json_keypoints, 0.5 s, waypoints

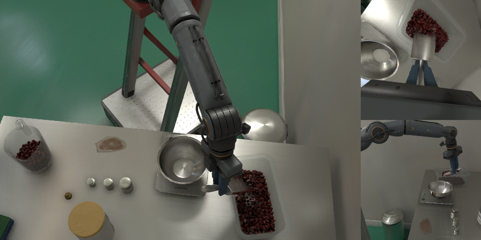R 345 813 156, 12 22 -97, 12 96 24, 17. Camera 659 1049 1205, -30 -40 -86, -79 62 -1
{"arm": {"points": [330.1, 786.0, 272.2, 342.4, 795.1, 151.8, 346.7, 830.6, 160.5]}}

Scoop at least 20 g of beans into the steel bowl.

{"arm": {"points": [334.2, 781.4, 272.3, 344.4, 799.3, 153.7, 347.4, 818.8, 158.6]}}
